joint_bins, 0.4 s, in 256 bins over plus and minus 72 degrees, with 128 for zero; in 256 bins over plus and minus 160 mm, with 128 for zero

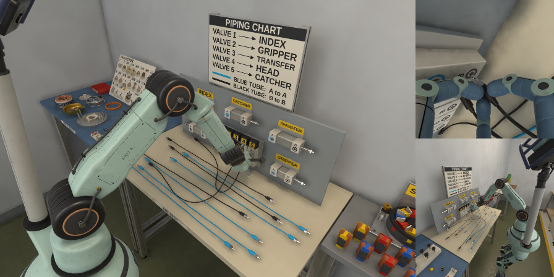R joints 12 38 103 -67 -20 -121, 640 -62 68, 66 17 -73, -74 3 -67, 9, tips 0 -11 130, 12 5 132, -13 6 131. Torso joints 289. Base. Camera -125 -561 799, 61 58 -55, 69 -72 0

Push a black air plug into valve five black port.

127 130 129 152 123 105 0 128 128 128 128 128 128 128 128 128 128 128 128 128
